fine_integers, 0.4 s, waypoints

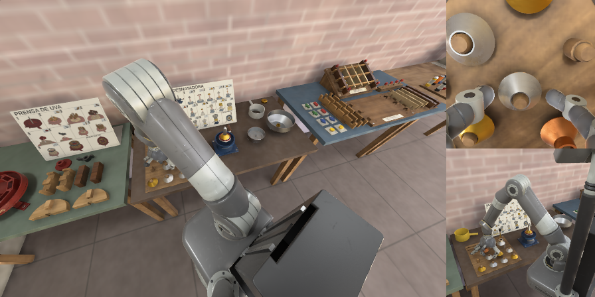R 554 70 32, 3 1 -100, 92 39 3, 62, tips 0 -44 176, 30 123 158, 0 41 178, -30 125 157. Base. Camera -4 109 792, 45 -39 -80, -65 -76 0
55433,7047,3217,17237,26086,409,6229,0,-4420,17564,3034,12322,15839,0,4139,17806,-3034,12457,15688,0,0,0

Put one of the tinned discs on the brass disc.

55467,7050,2260,17218,26069,447,6219,0,-4381,17560,3034,12520,15650,0,4110,17813,-3034,12488,15660,7,0,-1
